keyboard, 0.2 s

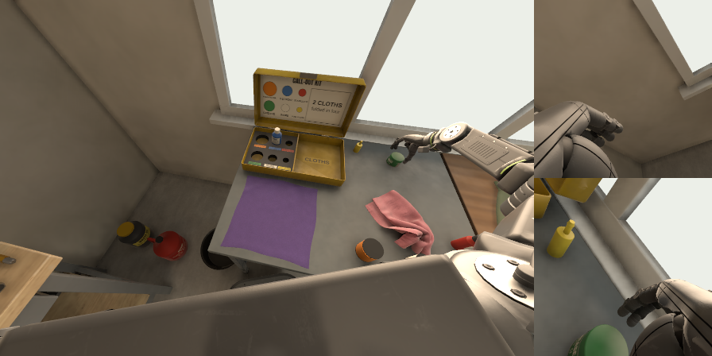R 532 539 475, 0 100 0, -15 0 99, 64, tips 13 1 105, 20 79 106, 5 76 105, -9 34 56, -18 33 49. L -408 29 266, 0 100 0, 15 0 -99, 81, tips 13 10 103, 18 -89 104, 3 -90 105, -11 -90 102, -24 -88 86. Base. Head -9 56. Camera 595, 0 83 55, 100 0 0

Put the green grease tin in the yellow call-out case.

R> d1 f9 x6 thumb 0 1 0 index 0 -2 0 middle 0 -3 0
